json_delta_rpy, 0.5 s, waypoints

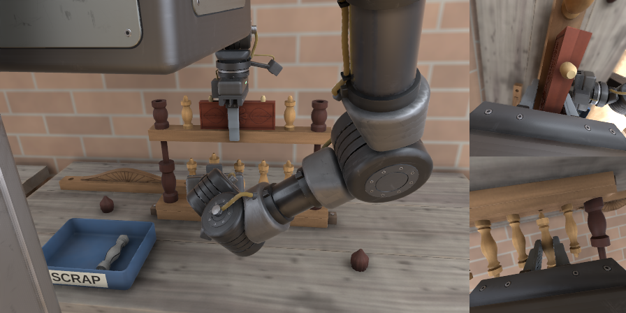R 484 -6 109, 89 30 -34, -32 95 0, 22. L 510 -50 219, 0 0 -100, -99 -12 0, 36. Camera -212 -256 495, 88 26 -41, 26 -96 -4

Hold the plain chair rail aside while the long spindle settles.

{"right": {"position": {"x": 13.7, "y": 4.1, "z": -12.6}, "rotation": {"roll": 0.0, "pitch": 0.1, "yaw": 0.0}, "grip": 0.00}, "left": {"position": {"x": 1.1, "y": 0.0, "z": 0.9}, "rotation": {"roll": -0.2, "pitch": -0.3, "yaw": -0.1}, "grip": 0.00}}
